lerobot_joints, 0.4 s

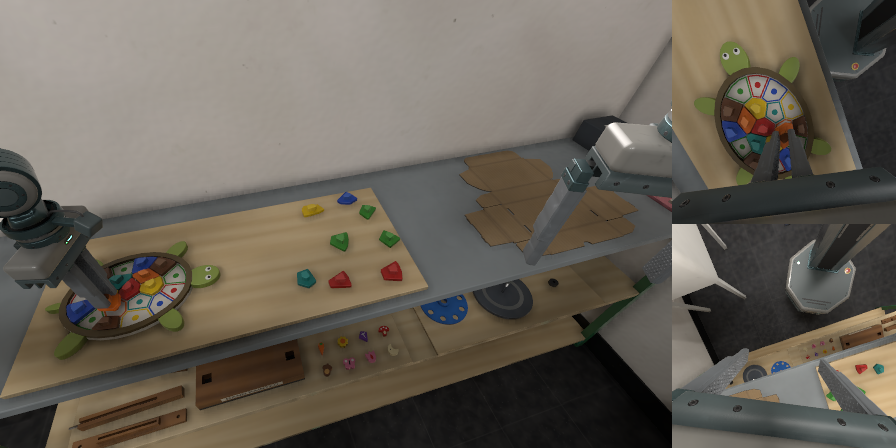R joints 103 52 -76 128 -68 103 -100, 440 -242 262, 0 0 -100, 0 100 0, 128. L joints 98 94 -105 129 -94 85 -40, 368 498 63, 0 0 -100, -97 -23 0, 15. Torso joints 645. Base. Camera 133 17 573, 69 14 -71, 20 -98 0
{"right_j1.pos": 103.1, "right_j2.pos": 51.9, "right_j3.pos": -76.4, "right_j4.pos": 128.3, "right_j5.pos": -68.4, "right_j6.pos": 103.3, "right_j7.pos": -100.0, "right_grip.pos": 100, "left_j1.pos": 98.2, "left_j2.pos": 93.6, "left_j3.pos": -104.6, "left_j4.pos": 129.4, "left_j5.pos": -94.4, "left_j6.pos": 85.3, "left_j7.pos": -40.5, "left_grip.pos": 12, "t1.pos": 645.1, "forward.pos": 0.0, "left.pos": 0.0, "turn_left.pos": 0.0}

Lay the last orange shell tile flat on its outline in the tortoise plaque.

{"right_j1.pos": 103.2, "right_j2.pos": 51.8, "right_j3.pos": -76.4, "right_j4.pos": 128.3, "right_j5.pos": -68.2, "right_j6.pos": 103.3, "right_j7.pos": -100.0, "right_grip.pos": 100, "left_j1.pos": 97.9, "left_j2.pos": 93.6, "left_j3.pos": -105.4, "left_j4.pos": 129.6, "left_j5.pos": -95.1, "left_j6.pos": 84.3, "left_j7.pos": -40.3, "left_grip.pos": 0, "t1.pos": 644.1, "forward.pos": 0.0, "left.pos": 0.0, "turn_left.pos": 0.0}
